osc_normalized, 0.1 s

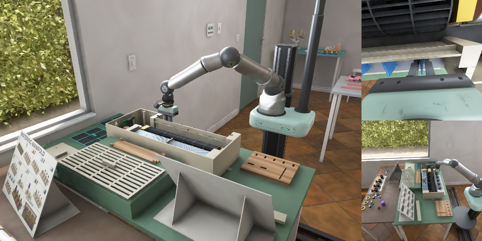R 461 -443 69, 2 0 -100, 0 -100 0, 16. Base. Camera 1522 414 688, -74 -54 -40, -58 82 -2

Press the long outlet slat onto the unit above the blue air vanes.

[0.000, 0.000, 0.000, 0.000, 0.000, 0.000, 0.71, 0.000, 0.000, 0.000]
